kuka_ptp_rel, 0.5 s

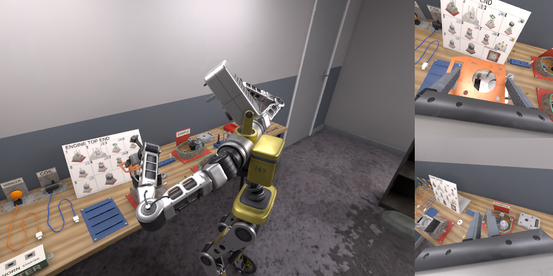R joints 67 100 -32 128 -85 64 25, 405 -347 449, 80 17 -57, 20 -98 -1, 14. L joints 56 64 -49 124 -122 66 34, 496 214 272, 68 -27 -68, -38 -93 0, 102. Torso joints 414. Base. Camera -201 860 893, 39 -79 -47, -88 -47 4

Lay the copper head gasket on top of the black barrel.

R: PTP_REL {A1 0.04, A2 0.07, A3 0.00, A4 0.06, A5 0.04, A6 -0.02, A7 0.02}
L: PTP_REL {A1 0.00, A2 -7.20, A3 -2.83, A4 3.16, A5 -7.83, A6 5.40, A7 6.86}
L: GRIP(97.7)
